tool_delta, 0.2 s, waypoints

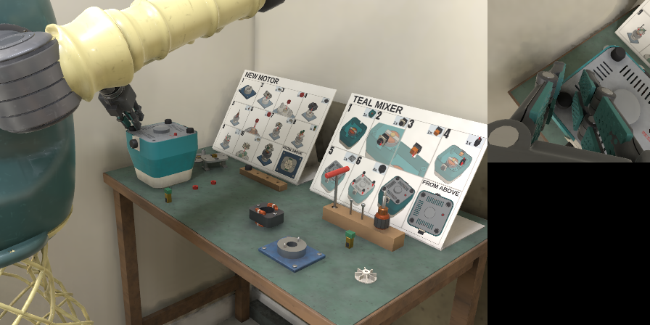R -321 400 1418, 17 72 67, 97 0 -24, 21. Camera 1383, 0 35 94, 100 0 0

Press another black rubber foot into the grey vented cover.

R501500499500500500491
